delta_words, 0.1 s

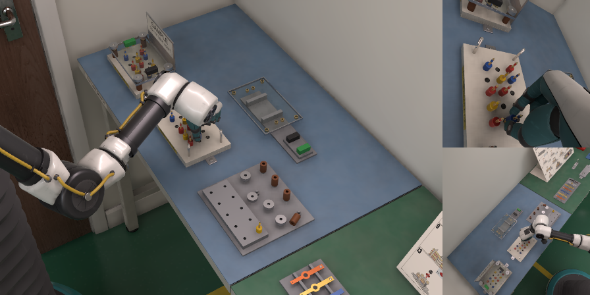R -62 1100 1056, 0 100 0, 8 0 100, 1, tips 15 36 124, 16 58 126, 7 45 63, -10 43 56, -22 42 51. Base. Camera 1145, 0 74 68, 100 1 0

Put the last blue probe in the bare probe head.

R down 6 close 1t502511497i502488496m500500500r500499500l500500500 B500500500
